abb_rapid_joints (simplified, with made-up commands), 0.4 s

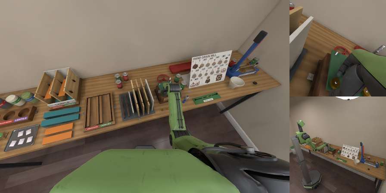R joints 16 1 89 -67 1, 577 -163 132, 0 0 -100, 100 -2 0, 21, tips 15 22 124, 15 72 126, 6 43 74, -10 40 66. Torso joints 922. Base. Head 0 58. Camera 119 0 803, 53 0 -85, 0 -100 0
MoveAbsJ [15.7,0.9,88.5,-67.2,1.5], v10, fine, tool0;
g_MoveTo 21.1;
Set_thumb [14.9,21.6,124.3];
Set_index [15.3,72.0,125.5];
Set_middle [6.1,43.4,73.9];
Set_ring [-9.8,40.5,65.8];
Set_torso [922.2];
Set_base [0.0,0.0,0.0];
Set_head [0.0,57.9];

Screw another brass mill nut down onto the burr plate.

MoveAbsJ [13.8,1.0,97.9,-74.5,1.6], v100, fine, tool0;
g_MoveTo 21.3;
Set_thumb [14.6,21.9,124.4];
Set_index [15.1,71.3,125.6];
Set_middle [6.2,43.5,73.8];
Set_ring [-9.8,40.5,65.9];
